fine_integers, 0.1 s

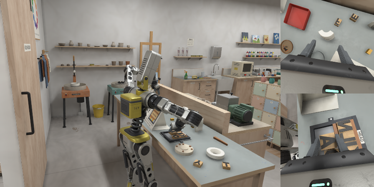R 261 -156 63, 15 67 -73, 97 -22 0, 49. L 532 415 255, 48 19 -86, -5 -97 -25, 70. Base. Camera -835 -1272 745, 54 81 -23, 83 -55 2
26142,-15610,6327,-20023,-15937,-7942,4939,53224,41525,25465,-28193,1671,-7082,7040,0,0,0

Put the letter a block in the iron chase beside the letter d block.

26235,-15627,4726,-20093,-15864,-7975,3942,53234,41522,25440,-28192,1671,-7080,7040,-3,2,0
